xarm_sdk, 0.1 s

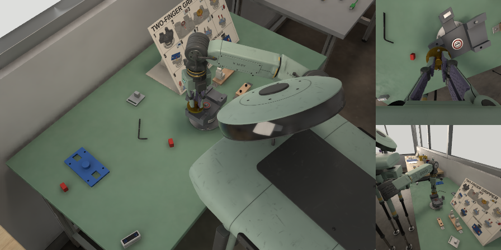R 532 -130 148, 0 1 -100, -31 -95 -1, 14. Base. Camera -106 454 1173, 45 -39 -80, -65 -76 0
arm.set_servo_cartesian([532.2, -129.9, 148.2, -179.6, 0.1, -18.2])
arm.set_gripper_position(99)
base.move(0.0, 0.0, 0.0)

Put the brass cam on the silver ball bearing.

arm.set_servo_cartesian([537.7, -174.2, 140.2, -180.1, 0.2, -32.2])
arm.set_gripper_position(45)
base.move(-0.1, -0.2, 0.0)
